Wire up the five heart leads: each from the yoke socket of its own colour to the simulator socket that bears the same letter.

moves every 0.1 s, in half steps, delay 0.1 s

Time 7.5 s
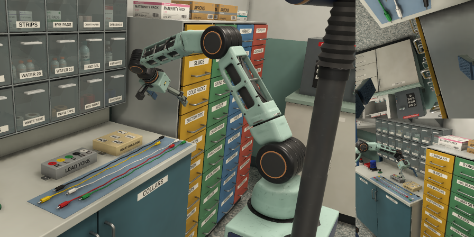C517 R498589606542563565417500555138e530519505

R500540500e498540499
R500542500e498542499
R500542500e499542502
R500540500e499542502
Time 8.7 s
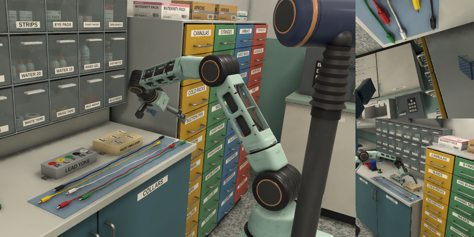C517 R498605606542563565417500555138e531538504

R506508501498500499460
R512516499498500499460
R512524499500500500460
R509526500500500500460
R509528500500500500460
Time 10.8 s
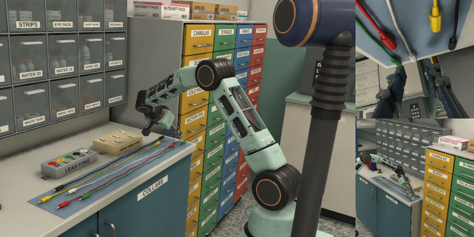C517 R505624611543564564417500556035e529542509

R502518501
R500512500
R498508499
R500504500
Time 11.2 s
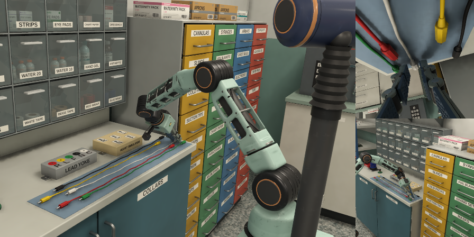C517 R505629612543564564417500556021e528544510

hold
R500500500500500500479
hold
hold
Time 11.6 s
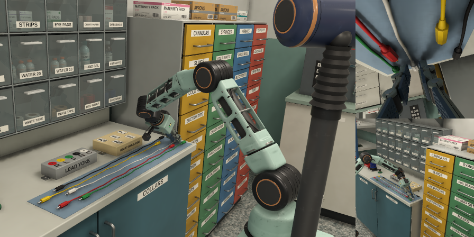C517 R505630612543564564417500556016e528544510

hold
hold
hold
hold
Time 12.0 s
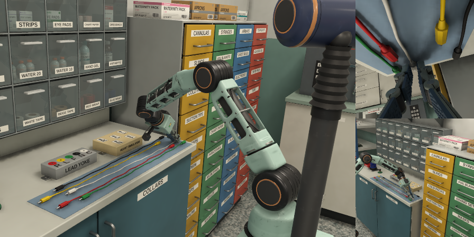C517 R505630612543564564417500556011e528544510

hold
R496462498504502506500
R488424497508504517500
R482410492516508536500
R476422491522510552500
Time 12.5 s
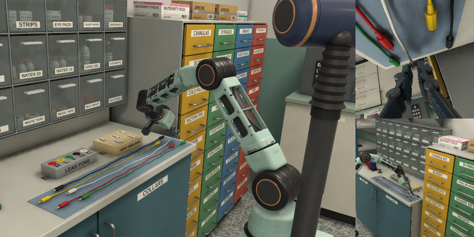C517 R504621611540564565418493557011e530540508

R466430488519512562500
R460438486513514566500
R453446487509516566500
R447450486504516566500
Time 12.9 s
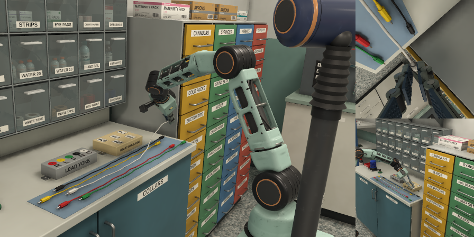C517 R497606609517568572436452560011e541530498

R443456484497516567500
R441460485491516566500
R436464485485518564500
R432470484480518561500
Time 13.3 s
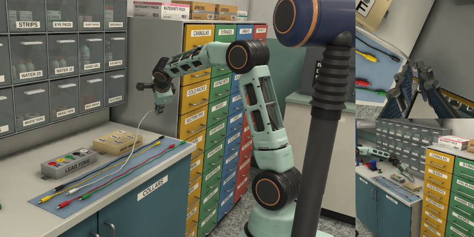C517 R485596605491571570476430567011e548526493

R428472484474520561500
R429476487468520558500
R425484485464520554500
R424490484459522549500
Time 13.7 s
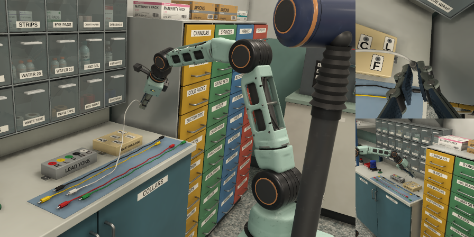C517 R469590602468574559517443580011e550526496

R422502483455522545500
R422518483452522541500
R436548485457520531500
R450576488466516521500
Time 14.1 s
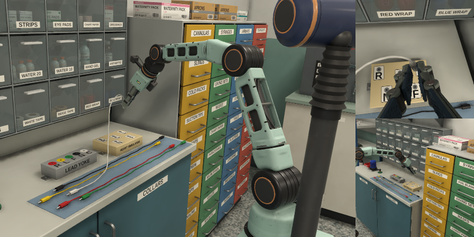C517 R452590598451577541545482587011e546531505

R471582495481508511500
R492574498
R501554498
R501536498
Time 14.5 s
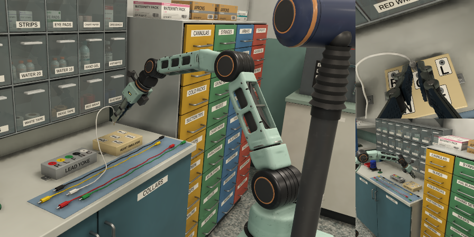C517 R445606596446578532553502585011e543536512

R500518500500500500500
hold
hold
hold
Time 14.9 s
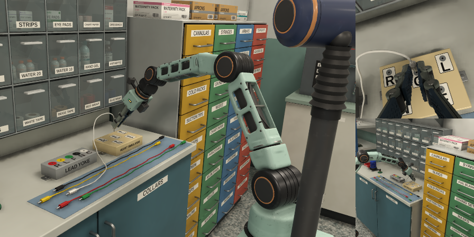C517 R445611596446577532553502585011e543537513

hold
hold
hold
hold
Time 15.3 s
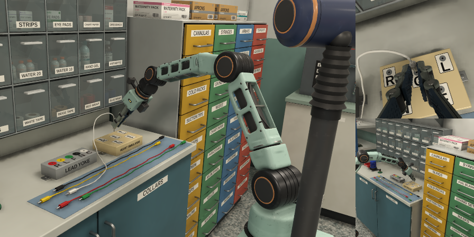C517 R445611596446578532552502585011e543537513

hold
hold
hold
R498514499499500502500
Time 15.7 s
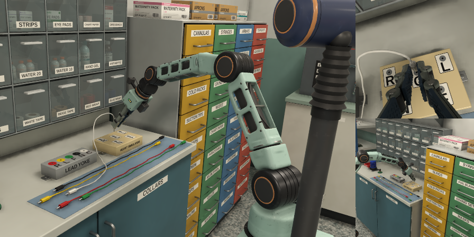C517 R445611596446578532552502585011e543537512

R495528497
R496528498
R499516497
R501512498
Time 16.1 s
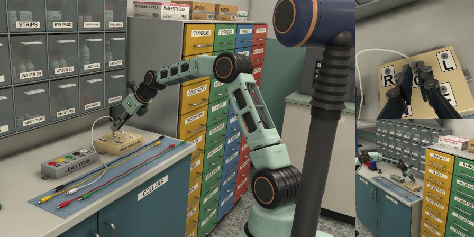C517 R444615596445577532552502585011e542538514

R500514500
hold
R500508500500500500500
hold
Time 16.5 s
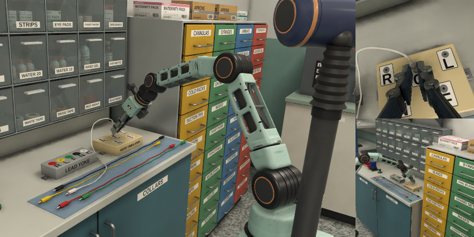C517 R445617596445577532552502585011e542538514

hold
R500518500500500500500
R500530500501500503500
R500536500501500503500
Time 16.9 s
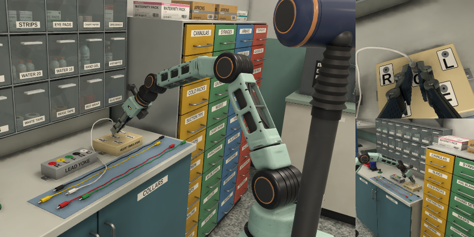C517 R445618596444576533552502585011e542538514

R502542501
R500542500496500498500
hold
R500524500493500492500
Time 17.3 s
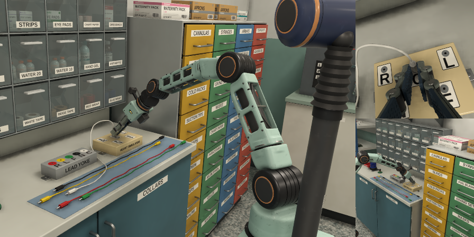C517 R445620596441573535552502585011e544538515

R500510500492500489500
R500502500493500490500
R500496500
hold
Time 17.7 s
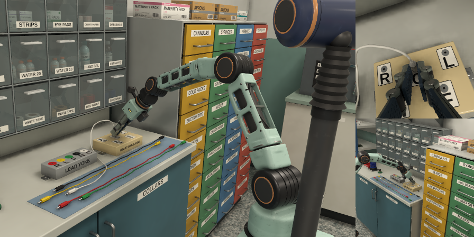C517 R445620596444576533553502585011e543538514

R500496500
hold
hold
R500498500500500500512
R504496497
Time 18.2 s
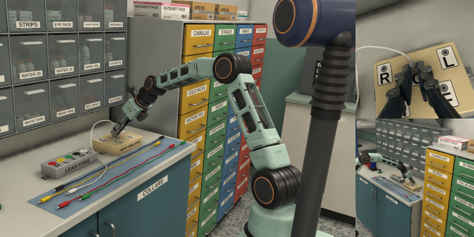C517 R445620596445577532553502585011e542538514

R521474488
R541446477
R557420467497500501500
R563412459491504505500
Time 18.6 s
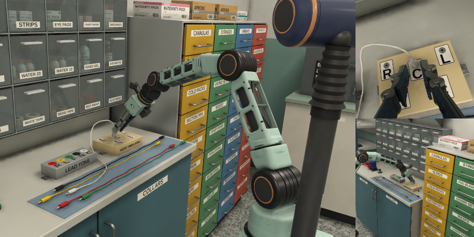C517 R449613593445577533553502585024e546534510

R558414448476512513500
R545424437459520521510
R519450423449524525500
R494476409443524522516
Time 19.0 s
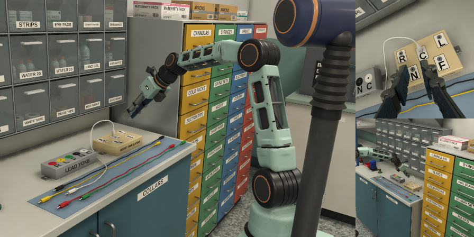C517 R461595582440576525559521578025e558526498

R478492401439524518500
R472498400437524512500
R468502403437522508500
R468508408437522503500
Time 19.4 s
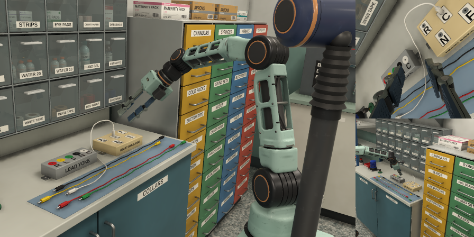C517 R458592561432574504566558548041e560523493

R467510410437522497500
R466510407437520493500
R466512409437520488500
R468516412438520482500
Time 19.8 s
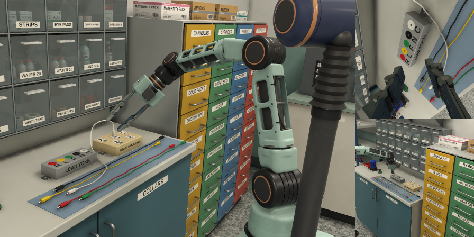C517 R451593541432571481572570505041e558524493

R466522413440518476500
R465530419444518474500
R463538423446518470500
R461546427446518464500
